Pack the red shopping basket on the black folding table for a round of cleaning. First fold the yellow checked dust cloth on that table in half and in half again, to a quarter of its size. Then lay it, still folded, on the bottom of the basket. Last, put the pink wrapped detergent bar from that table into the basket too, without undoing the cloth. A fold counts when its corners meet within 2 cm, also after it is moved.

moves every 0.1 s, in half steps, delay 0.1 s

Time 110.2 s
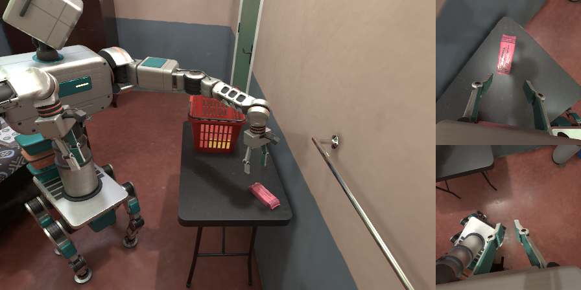C536 R401648418519598496506495400030e330592361 L560685472511599494417506444080e488618531

R500548500e519556484 L499546502e526544527
R500544500e521554484 L500542500e526542527
R500538500498500499500e521550484 L500534500e527538530
R497524501e522540487 L500518500498500499500e527530531
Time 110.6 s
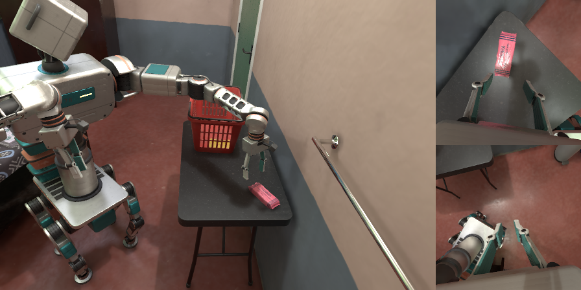C536 R401656418519598497506496400030e333602358 L560693472512599494417506444080e493626536

R497510503497500497500 L500500500
R499500502 L500490500498500499500
hold
R497500501 L498500499
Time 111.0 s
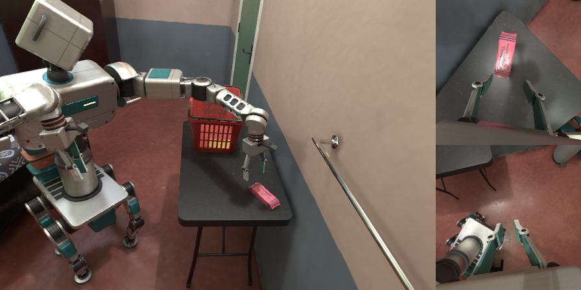C536 R401658418521598495506494400030e335606356 L560693472512599493418506444080e496629540

hold
hold
L521504491498500499500
L541506483497500497500
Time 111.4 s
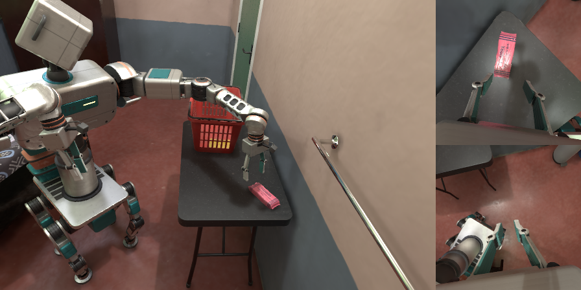C536 R401658418521598496506494400030e335606356 L560694472512599493417506444080e496629540

L559528473493500495500
L564548471493500495500
L553558477493500495500
L536556484493500495500
